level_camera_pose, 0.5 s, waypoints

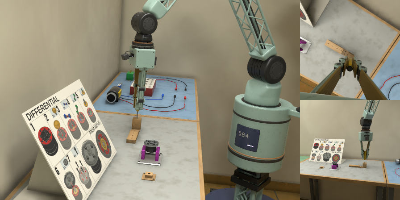R -17 465 1556, -1 100 -1, -29 0 96, 21. Base. Camera 584, 2 28 96, 100 -7 0
R496616639499600499471500596021 B500500500

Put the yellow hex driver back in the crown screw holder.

R496619639499600499471501596000
